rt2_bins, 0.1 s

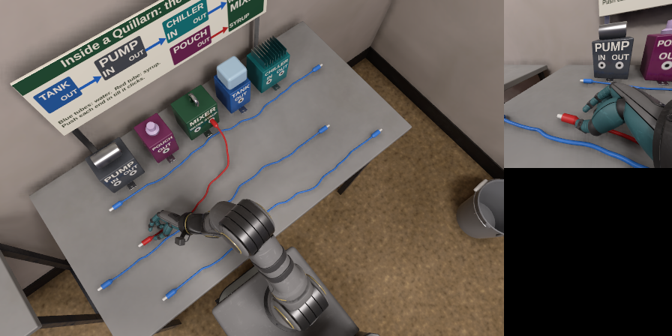R 457 201 25, 3 77 -64, 100 -3 1, 9, tips 13 24 104, 13 54 105, 5 36 62. Base. Camera 125 110 1139, 27 -23 -94, -61 -80 2

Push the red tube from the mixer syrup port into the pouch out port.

0 128 129 126 128 128 128 226 128 128 128 128 128 128 128 128 128 128 128 128
